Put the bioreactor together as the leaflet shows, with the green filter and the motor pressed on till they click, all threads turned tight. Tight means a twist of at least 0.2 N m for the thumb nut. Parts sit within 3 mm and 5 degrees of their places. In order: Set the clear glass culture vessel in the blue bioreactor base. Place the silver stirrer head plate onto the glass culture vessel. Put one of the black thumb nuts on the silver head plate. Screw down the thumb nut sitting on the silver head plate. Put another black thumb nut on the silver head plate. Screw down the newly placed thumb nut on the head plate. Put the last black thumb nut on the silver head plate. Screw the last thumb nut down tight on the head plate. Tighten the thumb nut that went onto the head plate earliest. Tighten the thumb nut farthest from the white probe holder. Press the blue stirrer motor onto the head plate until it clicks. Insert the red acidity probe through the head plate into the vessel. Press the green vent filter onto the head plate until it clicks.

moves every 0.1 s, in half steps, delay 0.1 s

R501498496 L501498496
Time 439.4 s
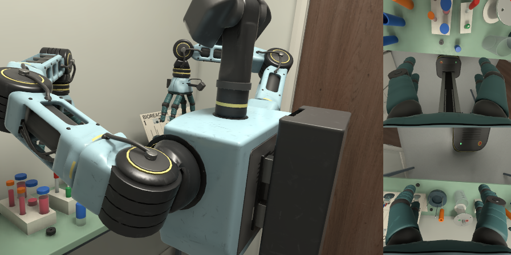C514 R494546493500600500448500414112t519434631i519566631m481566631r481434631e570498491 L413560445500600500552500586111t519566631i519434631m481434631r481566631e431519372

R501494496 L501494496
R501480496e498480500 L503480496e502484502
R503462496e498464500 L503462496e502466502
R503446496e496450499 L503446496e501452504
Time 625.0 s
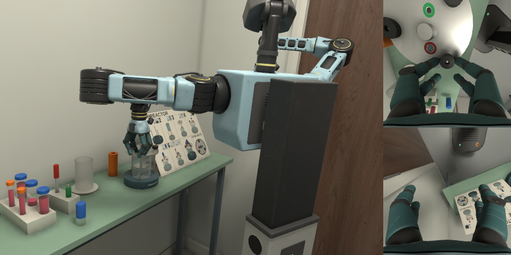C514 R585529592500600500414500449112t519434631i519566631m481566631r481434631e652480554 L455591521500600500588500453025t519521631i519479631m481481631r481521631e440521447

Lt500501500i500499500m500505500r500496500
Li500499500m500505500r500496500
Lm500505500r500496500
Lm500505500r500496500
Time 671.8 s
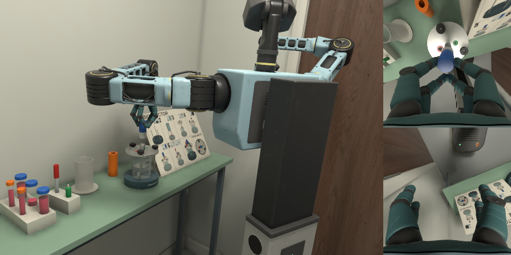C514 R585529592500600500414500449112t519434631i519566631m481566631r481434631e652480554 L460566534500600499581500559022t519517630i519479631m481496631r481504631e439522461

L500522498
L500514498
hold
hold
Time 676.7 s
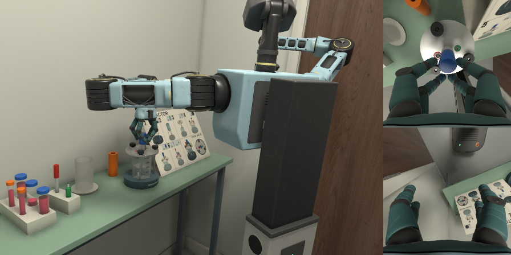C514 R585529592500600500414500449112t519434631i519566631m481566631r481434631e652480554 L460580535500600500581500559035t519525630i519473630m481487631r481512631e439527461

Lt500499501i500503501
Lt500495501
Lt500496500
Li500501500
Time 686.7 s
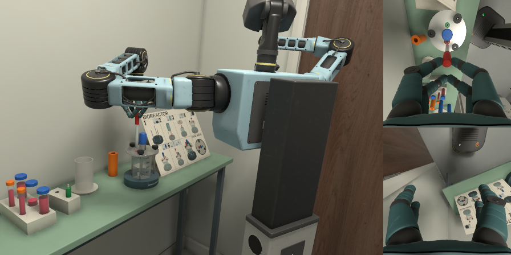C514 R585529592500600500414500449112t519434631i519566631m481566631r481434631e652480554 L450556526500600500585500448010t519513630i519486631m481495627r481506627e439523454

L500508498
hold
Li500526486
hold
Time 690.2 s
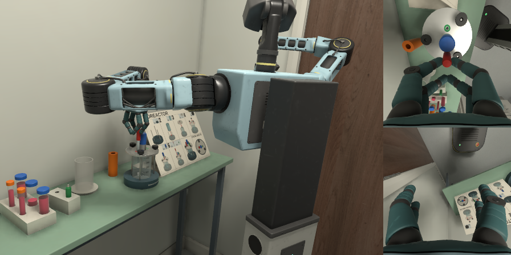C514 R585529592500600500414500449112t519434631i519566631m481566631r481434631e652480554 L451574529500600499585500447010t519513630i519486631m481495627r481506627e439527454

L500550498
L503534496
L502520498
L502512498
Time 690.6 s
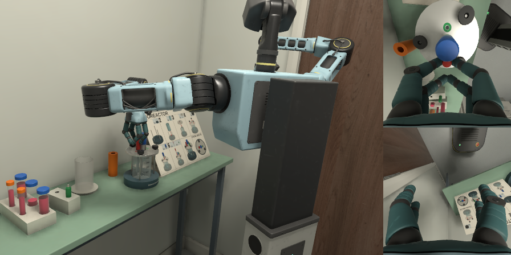C514 R585529592500600500414500449112t519434631i519566631m481566631r481434631e652480554 L451583529500600499585500447010t519513630i519486631m481495627r481506627e440530453

hold
hold
hold
hold
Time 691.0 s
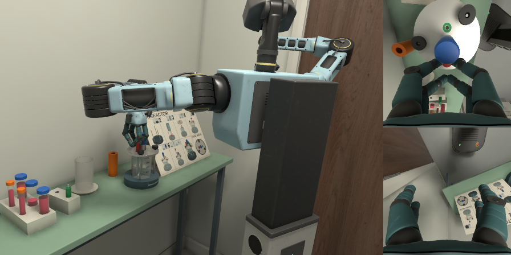C514 R585529592500600500414500449112t519434631i519566631m481566631r481434631e652480554 L451585529500600500585500447010t519513630i519486631m481495627r481506627e440530453

Lt500491497i500517493m500509496r500491496
Lt500498499i500503499m500502499r500498499
Lt500502500i500498500m500498500r500502500
Lt500503500i500496500m500497500r500504500
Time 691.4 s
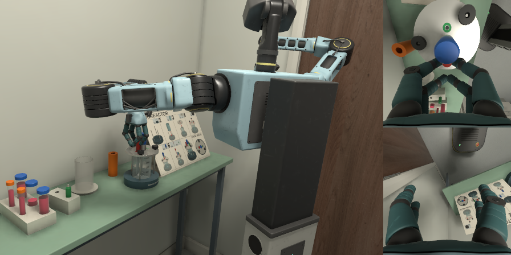C514 R585529592500600500414500449112t519434631i519566631m481566631r481434631e652480554 L451584529500600500585500447012t519514630i519485631m481494628r481507628e440530453

Lt500504500i500496500m500496500r500504500
hold
Lm500493502r500505502
Lt500502500m500492502r500506502
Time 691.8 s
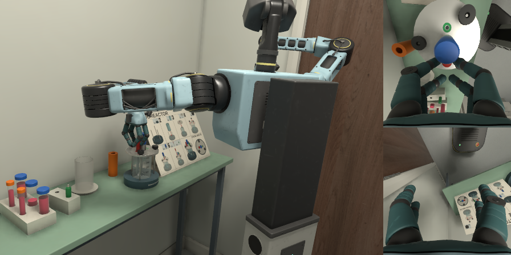C514 R585529592500600500414500449112t519434631i519566631m481566631r481434631e652480554 L451584529500600500585500447020t519518630i519481631m481490628r481511628e440530453

Lm500492503r500507503
Lm500494502
Lm500496501r500504501
hold
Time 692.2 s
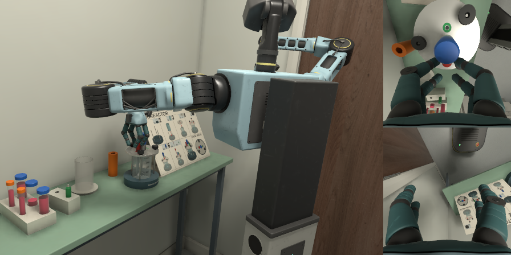C514 R585529592500600500414500449112t519434631i519566631m481566631r481434631e652480554 L451584529500600500585500447022t519520630i519481631m481482631r481518631e440530453

hold
L500484498
L500466498t500504500i500496500m500496500r500504500
L499446494
L495438489500498500500e497476492
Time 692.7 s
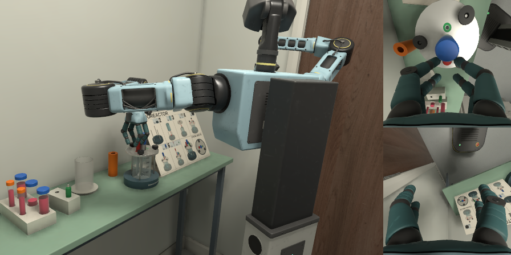C514 R585529592500600500414500449112t519434631i519566631m481566631r481434631e652480554 L451582529500600500585500447024t519521630i519480631m481480631r481520631e440530453

L485444476500494500500
L477456465500486500500
L464472449500472500500
L456486436500456500500
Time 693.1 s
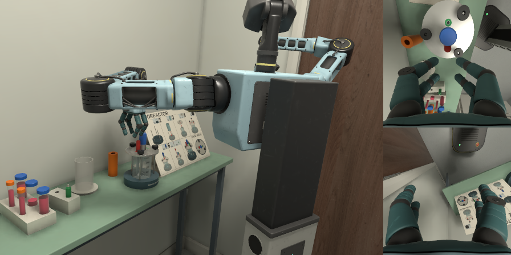C514 R585529592500600500414500449112t519434631i519566631m481566631r481434631e652480554 L449572525500600500587500450030t519524630i519477631m481477631r481523631e440526449

L448496424500438500500
L444500418500424500500
L443500416500418500500
L443498416498416500500
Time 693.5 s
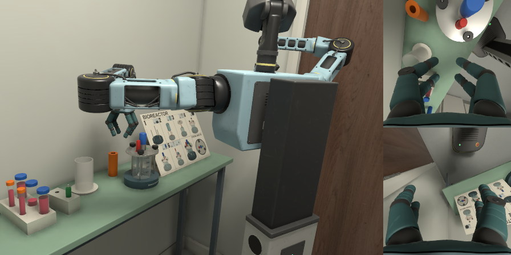C514 R585529592500600500414500449112t519434631i519566631m481566631r481434631e652480554 L440571513500600501599500483030t519524630i519477631m481477631r481523631e443523436

L442498418498416500500
L442498418500416500500
L440500417500416500500
L442500418500418500500
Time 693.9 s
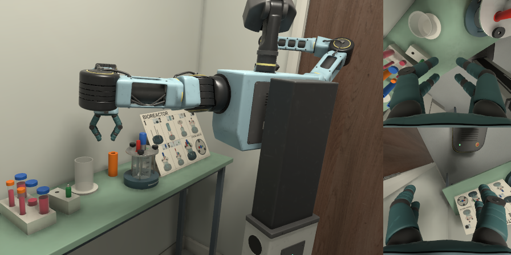C514 R585529592500600500414500449112t519434631i519566631m481566631r481434631e651480554 L429570498500600500593500536030t519524630i519477631m481477631r481523631e449519424

L442500418498418500500
L444500420498422502500
L450502425498436502500
L456510434500454502500
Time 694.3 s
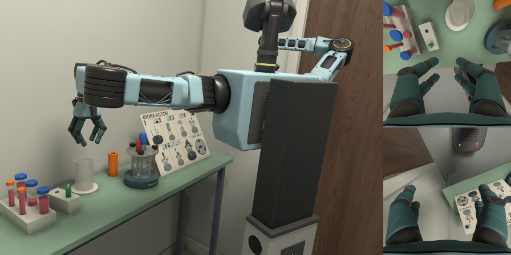C514 R585529592500600500414500449112t519434631i519566631m481566631r481434631e651480554 L418571483501600500563499578030t519524630i519477631m481477631r481523631e455515415

L466524449500472500500
L477540463500486500500
L487562478e500506498
L493580489e493510505
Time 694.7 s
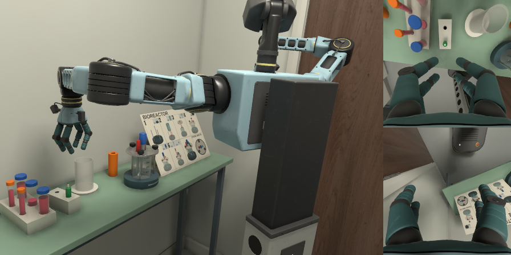C514 R585529592500600500414500449112t519434631i519566631m481566631r481434631e651480554 L411575473501600501544499590030t519524630i519477631m481477631r481523631e458514412

L499582496e491508509
L503574496500500502500e493506507
L504556499
L504538499
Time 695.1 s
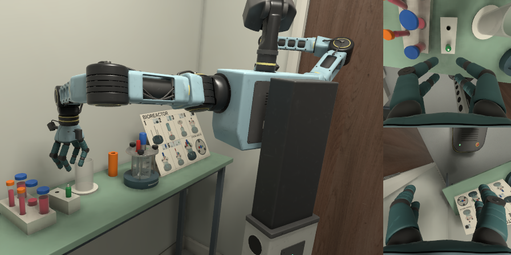C514 R584529592500600500414500449112t519434631i519566631m481566631r481434631e651480555 L410589471501600500544499590030t519524630i519477631m481477631r481523631e456515414

L502522498
L502514498
hold
L502502500
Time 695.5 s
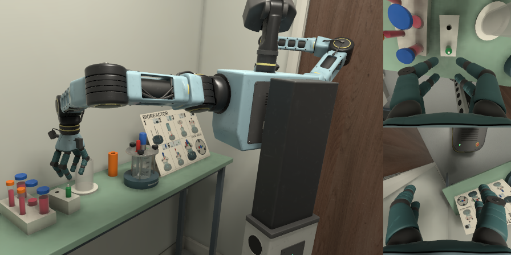C514 R585529592500600500414500449112t519434631i519566631m481566631r481434631e651480554 L410595471500600500544500590030t519524630i519477631m481477631r481523631e456516415

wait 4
L502498500
hold
hold
L504502503500490500500
L505506505500478500500
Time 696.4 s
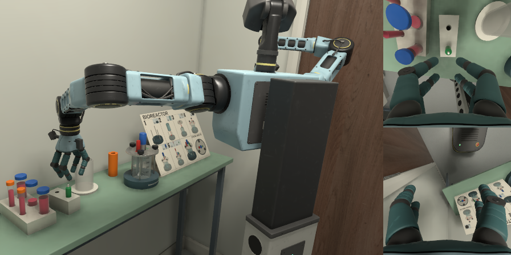C514 R585529592500600500414500449112t519434631i519566631m481566631r481434631e651480554 L410596471500600500544500590030t519524630i519477631m481477631r481523631e455516415

L507514509500462500500
L507524509500452500500
L507536509500456500500
L505544505500468502500
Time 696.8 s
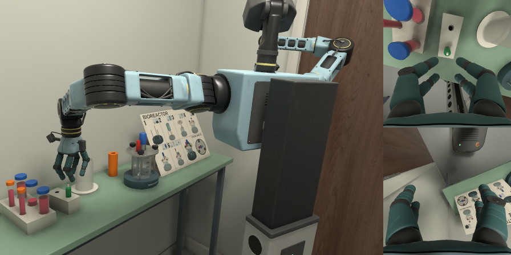C514 R585529592500600500414500449112t519434631i519566631m481566631r481434631e651480554 L411598473500600500525500597030t519524630i519477631m481477631r481523631e454516416

L504548503500484502500
L502548500
L502540500
L502530498
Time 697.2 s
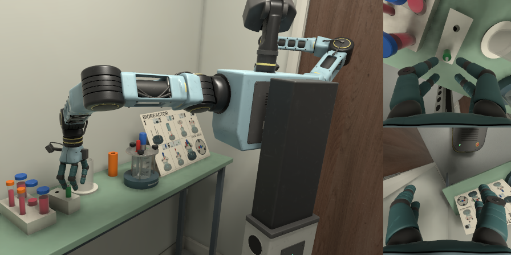C514 R585529592500600500414500449112t519434631i519566631m481566631r481434631e651480554 L411607474500600500511500599030t519524630i519477631m481477631r481523631e452518419

L502518498
L502510498500500500500t500495500i500505500m500504500r500495500
L502504498t500490500r500491500
Lt500494500i500505500m500504500r500496500
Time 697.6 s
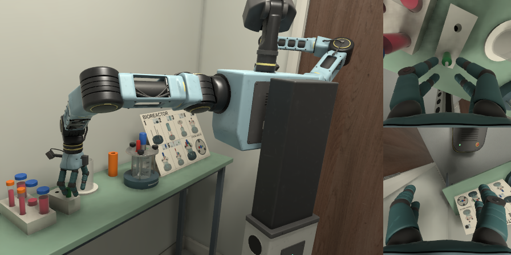C514 R584529592500600500414500449112t519434631i519566631m481566631r481434631e651480554 L411611474500600500511500599028t519522630i519478631m481477631r481523631e451519420

Lt500496500i500505500m500504500r500496500
Lt500498500i500505500m500504500r500497500
Lm500504500
Lt500494498i500510496m500509497r500491497
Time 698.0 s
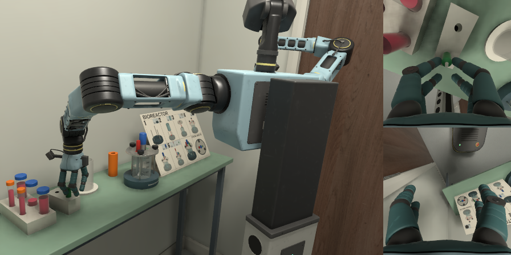C514 R585529592500600500414500449112t519434631i519566631m481566631r481434631e651480554 L411612474500600500511500599016t519515631i519483631m481483631r481516631e451519420

Lt500483493i500526487m500524488r500476488
Lt500479489i500533481m500529483r500471482
Lt500482491i500529484m500519489r500481489
Lt500483492i500527486m500515492r500485492
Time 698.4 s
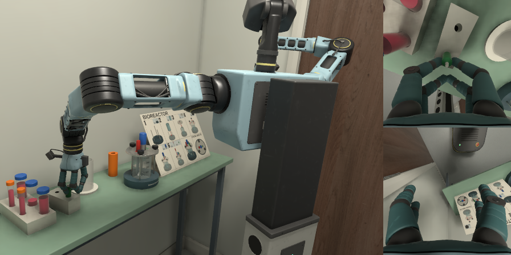C514 R585529592500600500414500449112t519434631i519566631m481566631r481434631e651480554 L411612474500600500511500599011t519513630i519486631m481494627r481505626e451519420

Lt500485493i500525487m500514493r500487493
Lt500486494i500524488m500513494r500487494
Li500524489m500512494r500488494
L502496498t500487495i500522490m500511495r500489495
L502482498m500510495r500490495
L502464500t500488496i500521491m500509496
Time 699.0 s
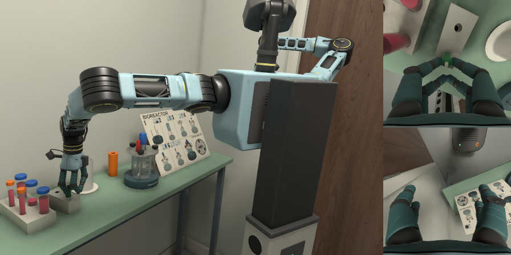C514 R585529592500600500414500449112t519434631i519566631m481566631r481434631e651480554 L411612474500600500511500599011t519513630i519485631m481494627r481505627e451519420

L502436500t500489496i500520491m500508496r500492496
L502412500i500518492m500507497r500493497
L502386498t500490496i500517493m500506497r500494497e522488473
L502368498t500491497i500515494m500505498r500495498
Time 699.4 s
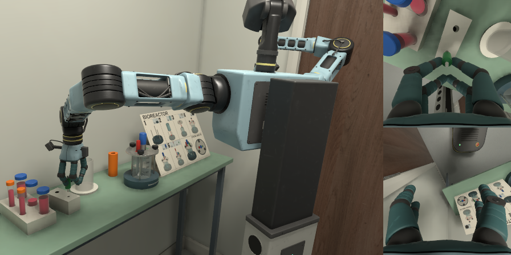C514 R584529592500600500414500449112t519434631i519566631m481566631r481434631e651480554 L411602474500600500511500599011t519513630i519485631m481494627r481505627e453516417

L502358498t500492497i500514494m500503498r500497498
L502358498t500493497i500513495m500502499r500498499
L504370501t500493498i500512496m500501500
L506386503r500498500
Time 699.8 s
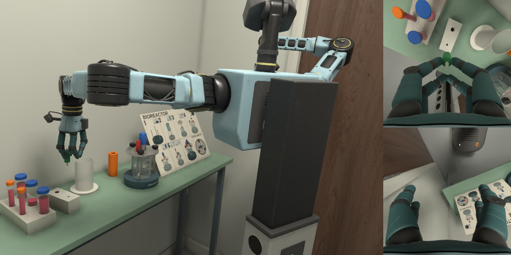C514 R585529592500600500414500449112t519434631i519566631m481566631r481434631e651480555 L411577474499600500511500599012t519514630i519485631m481493628r481506628e457514413

L510412513500498498500t500492497i500513495m500503499r500497499
L519436525t500493497i500512495m500503499r500498499
L533460543500492500500t500495498i500510497m500500499r500501500
L546478561500486500500i500508497m500498500r500502500
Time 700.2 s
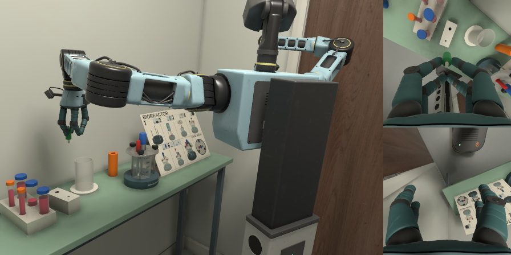C514 R585529592500600500414500449112t519434631i519566631m481566631r481434631e651480555 L413560476500600500510500600012t519514631i519485631m481493628r481506628e456514414

L560490579500474500500
L570496594500462498500t500493498i500511496m500502500r500498499
L575498601500452498500t500491497i500516494m500506498r500494498
L577500605500448498500t500490496i500517493m500508497r500492497
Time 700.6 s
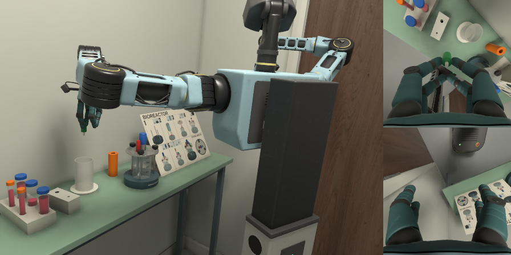C514 R585529592500600500414500449112t519434631i519566631m481566631r481434631e651480555 L422557489500600500495500600013t519514631i519485631m481491628r481507628e451516420

L577500605500446500500t500491497i500516494m500505498r500495498
L577498605502446500500t500493497i500513495m500502499r500498499
Re500500500 L579498605502446500500t500494498i500510496m500500499r500501500e466522602
L579498605502444500500t500495499i500509497m500499501r500502501
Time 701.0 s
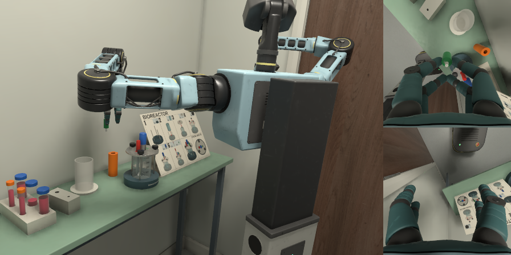C514 R585529592500600500414500449112t519434631i519566631m481566631r481434631e651480554 L436557509500600499463500593012t519514631i519485631m481493628r481506628e443521436

L579498605502444500500t500496499i500508497m500499501
L577498605502446498500t500495498i500509496
L577500605502448498500t500495498i500507497m500499500r500501500
L575500601502450498500t500496499i500506498m500497501r500502501e509494616
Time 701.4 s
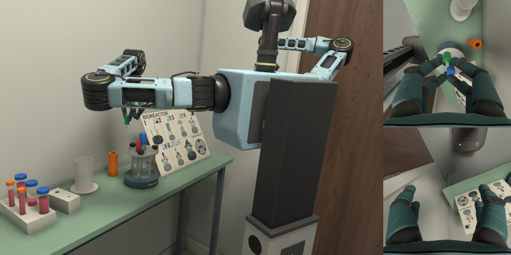C514 R585529592500600500414500449112t519434631i519566631m481566631r481434631e652480554 L449557529499600500434500575013t519514631i519485631m481491629r481508629e439524457

L569502590502460500500m500498501e514484603
L558506576502472500500t500495498i500509497m500501499r500499499e517478585
L545520558r500499499e514486558
L529536540502492500500t500496499i500507498m500500499r500501500e511496538
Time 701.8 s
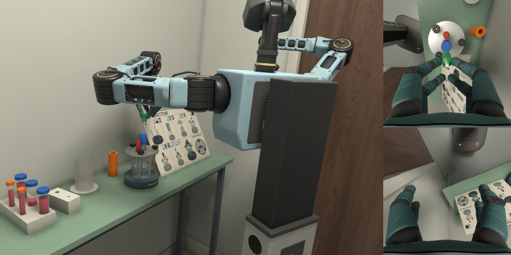C514 R585529592500600500414500449112t519434631i519566631m481566631r481434631e652480554 L462558546500600499417500555013t519514631i519485631m481490629r481509629e441523476

L515560522t500495498i500509497m500501500r500499500
L507580509t500492497i500513495m500505498r500495498
L502586502
L500580498i500514495
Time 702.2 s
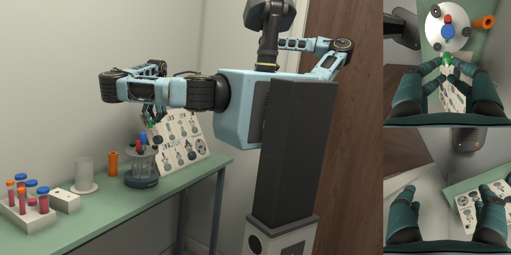C514 R585529592500600500414500449112t519434631i519566631m481566631r481434631e652480554 L466567553499600500415500552012t519514631i519485631m481492628r481507628e442524481

L501562496i500513495m500502499r500498499
L501542496t500493498i500512496m500502500
L500526498i500511496m500501500r500499500
L500516498t500494498
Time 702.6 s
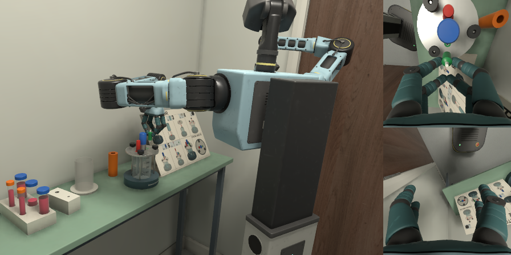C514 R585529592500600500414500449112t519434631i519566631m481566631r481434631e652480554 L466580553500600500415500552012t519514631i519485631m481493628r481506628e442529480

Li500509497m500499500r500500501
Lt500496499i500507498m500498501r500502501
Lt500497499i500506498m500497501r500503501
Li500505498m500496501r500504501
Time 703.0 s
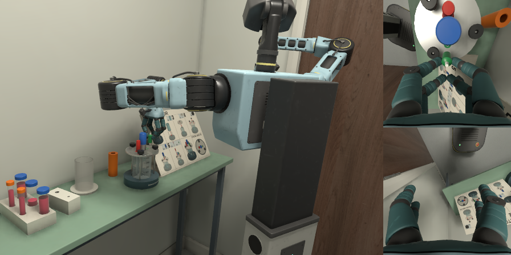C514 R585529592500600500414500449112t519434631i519566631m481566631r481434631e652480554 L466582553500600500415500552013t519514631i519485631m481491629r481508629e443530480

Lt500498499m500496501
Li500504499m500497501r500503501
Lt500495499i500508498m500502500r500498500
Lt500492497i500512495m500507497r500493497
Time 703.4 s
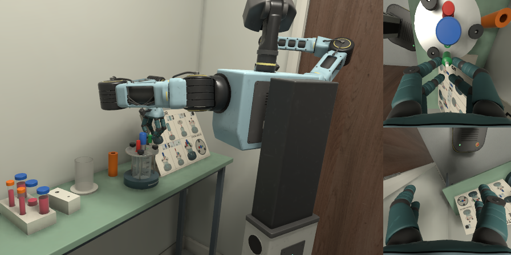C514 R585529592500600500414500449112t519434631i519566631m481566631r481434631e652480554 L466582553500600500415499552014t519515631i519484631m481488630r481511630e443530480

L499500496t500490496i500516494m500510496r500490496
Lt500492497i500512495m500505498r500495498
Lt500495498i500509496m500500501r500501500
Lt500496499i500507498m500497501r500503501
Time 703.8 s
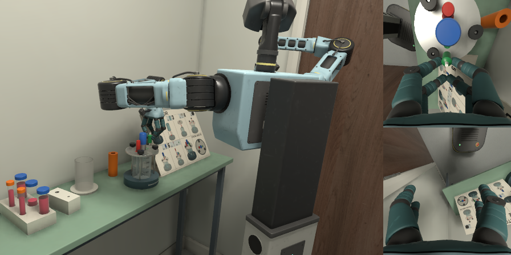C514 R585529592500600500414500449112t519434631i519566631m481566631r481434631e652480554 L466582552500600500415499552012t519513631i519485631m481493628r481506628e442530479

Lt500497499i500506498m500497501r500504501
Lt500497499m500497501r500503501
L501498496i500505498m500497501
L497500492t500496499i500508498m500501500r500499500
L493500489t500494498i500510497m500503499r500497499
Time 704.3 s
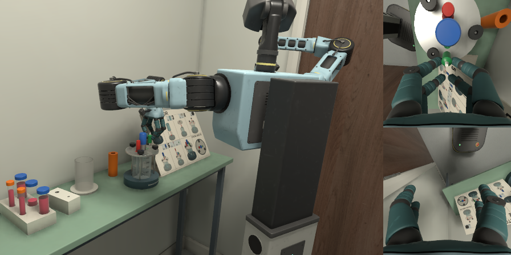C514 R585529592500600500414500449112t519434631i519566631m481566631r481434631e652480554 L466582552500600500415499552013t519514631i519484631m481489629r481510629e442530479

L492500487r500496499
L492500487t500495498i500509497r500499499
L494502487t500496499i500507498m500499501r500502501
L494502487t500497499i500505498m500497501r500503501
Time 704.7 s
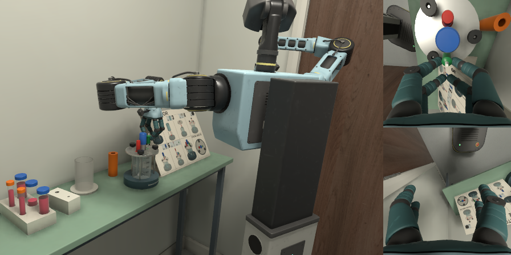C514 R585529592500600500414500449112t519434631i519566631m481566631r481434631e652480554 L464582550500600500415499552012t519514631i519485631m481491629r481507628e442530477

L493502489i500504498m500496501r500504501
L497504492t500498499i500504499m500496501r500504501
L499508496r500502501
L501510496t500496498i500508497m500502499r500498499
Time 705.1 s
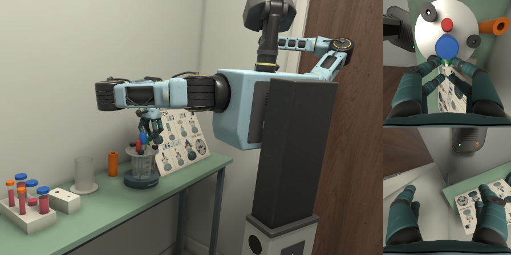C514 R585529592500600500414500449112t519434631i519566631m481566631r481434631e652480554 L463583549500600500415499552013t519514631i519484631m481488630r481511629e441530475

L500512498t500492497i500513495m500508497r500492497
L500510498t500490497i500516494m500511496r500490496
L500510498t500489496i500517493m500510496r500490496
L500510498t500491497i500515494m500505498r500495498
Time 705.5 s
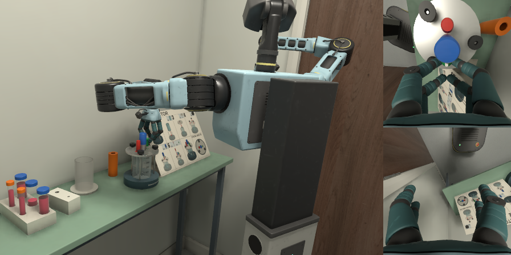C514 R585529592500600500414500449112t519434631i519566631m481566631r481434631e652480554 L463585549500600500415500552012t519513630i519485631m481493628r481506628e441531475

L500510498t500494498i500511496m500501500r500499500
Lt500495498i500509497m500498500r500501500
Lt500496499i500507498m500497501r500503501
Lt500497499i500506498m500496501r500504501
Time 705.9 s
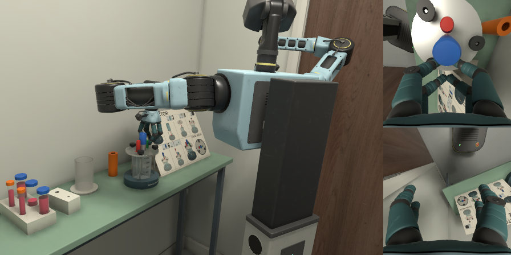C514 R585529592500600500414500449112t519434631i519566631m481566631r481434631e652480554 L463587549500600500415500552012t519514631i519485631m481492628r481507628e442531475

Lt500498499i500505498
Lm500497501r500503501
Lt500491496i500515494m500508497r500492497
Lt500478489i500532482m500526485r500474485
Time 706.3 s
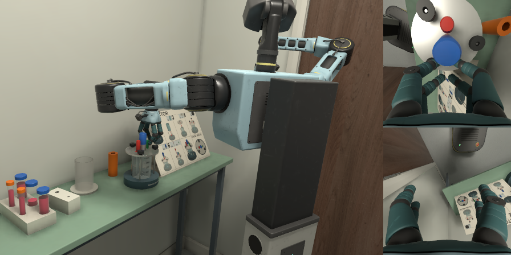C514 R585529592500600500414500449112t519434631i519566631m481566631r481434631e652480554 L463587549500600500415500552013t519514631i519485631m481489629r481510629e442531475

Lt500468479i500546463m500539468r500462468
Lt500465476i500549456m500538464r500462464
L500500498i500549455
L500502498t500467477
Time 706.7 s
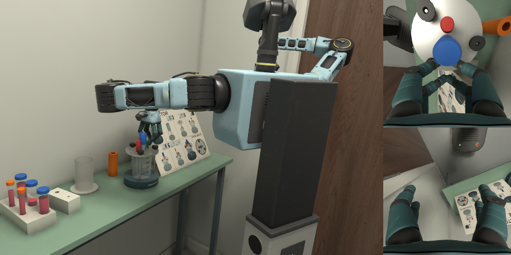C514 R585529592500600500414500449112t519434631i519566631m481566631r481434631e652480554 L463587549500600500415500552009t519511629i519486631m481495627r481504627e442531475

L500506498
L500508498
L500510498
L501510496
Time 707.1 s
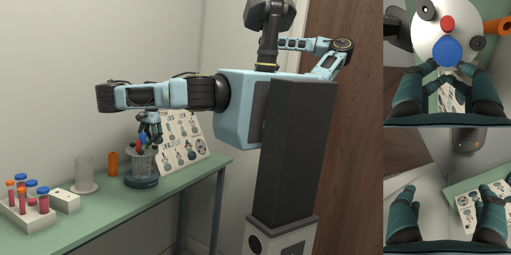C514 R585529592500600500414500449112t519434631i519566631m481566631r481434631e652480554 L463587549500600500415500552009t519511629i519486631m481495627r481504627e442532475

L501514496
L499516496
L499520496
L499522496500500498500
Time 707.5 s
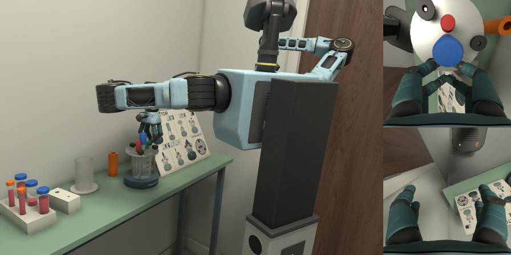C514 R585529592500600500414500449112t519434631i519566631m481566631r481434631e652480554 L463588549499600500415499552009t519511629i519486631m481495627r481504627e442532475

L499524496
hold
hold
L497524496
